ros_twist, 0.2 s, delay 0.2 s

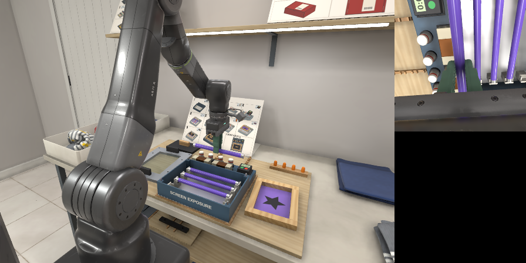R 525 -32 945, 0 0 -100, -100 0 0, 14. Base. Camera -158 -326 1286, 82 46 -34, 49 -87 0

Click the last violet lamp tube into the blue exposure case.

twist: {linear: {x: -0.243, y: 0.000, z: 0.002}, angular: {x: 0.00, y: 0.00, z: 0.00}}
gripper: {position: 0.009}
cmd_vel: {linear: {x: 0.000, y: 0.000}, angular: {z: 0.00}}
